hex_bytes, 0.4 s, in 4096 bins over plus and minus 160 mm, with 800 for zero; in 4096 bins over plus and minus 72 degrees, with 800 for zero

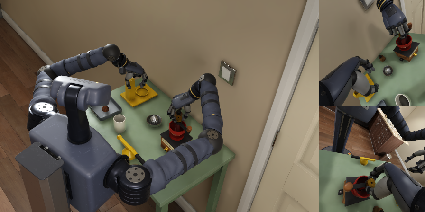R 153 1247 1256, 0 100 -1, -100 0 -9, 21, tips 15 29 124, 24 64 125, 7 65 124, -10 40 62, -21 40 56. L -45 1191 1403, 0 100 0, -94 0 -34, 40, tips 14 -19 124, 23 -74 125, 6 -74 125, -10 -41 66, -21 -40 59. Base. Camera 1449, 4 68 73, 100 -5 0

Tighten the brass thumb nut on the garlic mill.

7FD7FF7F38007FBD12F0A8047EA80680180E7FE80080080080180B7DA7FC8107E38008008008008008009438008008008008008008008008008008008008008008007FF800801
